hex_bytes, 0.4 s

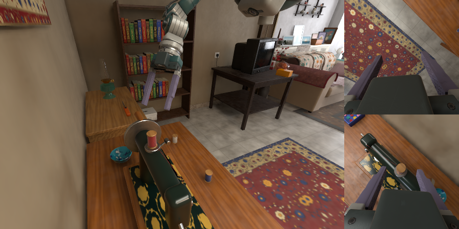R -45 195 416, -25 81 -53, -90 0 43, 62. L 511 127 294, 0 100 0, -94 0 34, 80. Camera 577, 0 48 87, 100 0 0

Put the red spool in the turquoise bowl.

6F17FE96A8008008003997FA8009C3800800800000
